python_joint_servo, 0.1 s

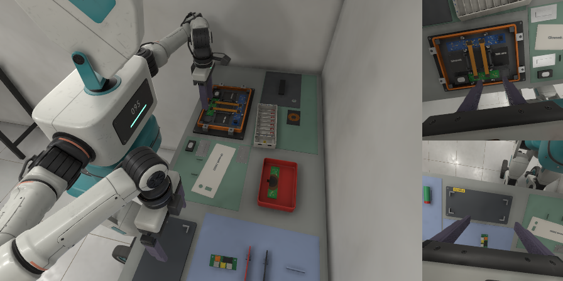R joints 133 62 -112 124 -64 94 -123, 343 -261 907, 0 0 -100, -3 100 0, 128. L joints 95 74 -69 140 -69 105 71, 271 273 872, 0 1 -100, 3 -100 -1, 58. Torso joints 206. Base. Camera 545 -468 1519, -23 62 -75, 96 28 -6
right.servo_j([2.327, 1.085, -1.947, 2.160, -1.124, 1.642, -2.147])
right.gripper.move(0.128)
left.servo_j([1.655, 1.291, -1.208, 2.451, -1.207, 1.837, 1.238])
left.gripper.move(0.058)
torso.move(0.206)
base.move(0.000, 0.000, 0.000)

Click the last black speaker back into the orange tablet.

right.servo_j([2.327, 1.086, -1.947, 2.161, -1.124, 1.642, -2.148])
left.servo_j([1.667, 1.093, -1.213, 2.463, -1.189, 1.807, 1.451])
